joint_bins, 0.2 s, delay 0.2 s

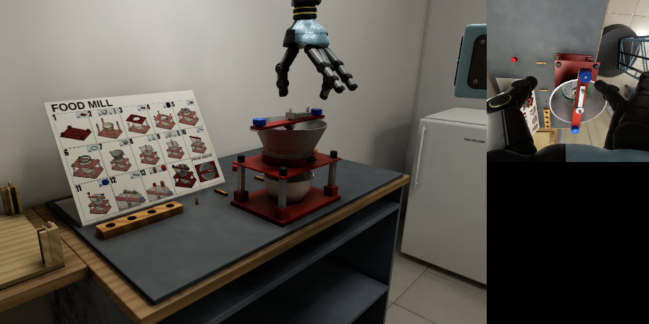R joints -13 35 -45 125 39 37 136, 523 -218 293, -4 -1 -100, -96 27 3, 109, tips 0 -70 176, 30 125 157, 0 62 178, -30 125 157. Torso joints 686. Base. Camera 175 722 393, 47 -83 -29, -87 -49 0

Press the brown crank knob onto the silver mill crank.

141 136 132 119 131 129 119 134 128 132 128 128 128 128 128 123 128 128 128 128 128 128 128 128
